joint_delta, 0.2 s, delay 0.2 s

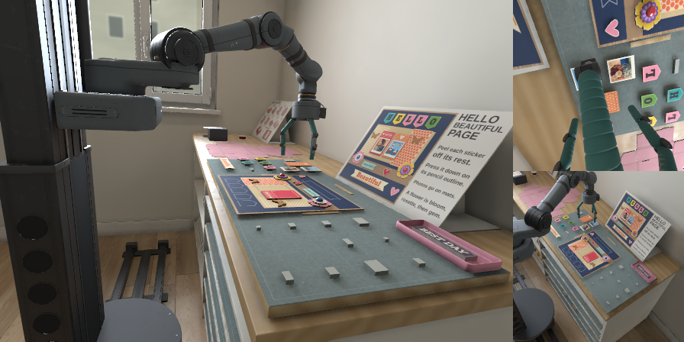R joints 18 -42 62 60 -24 71 65, 649 127 63, -1 -8 -100, -85 -52 5, 128. Torso joints 751. Base. Camera 220 -791 251, 26 93 -25, 97 -25 7

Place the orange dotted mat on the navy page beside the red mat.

R498502511495501490516500 B500500500
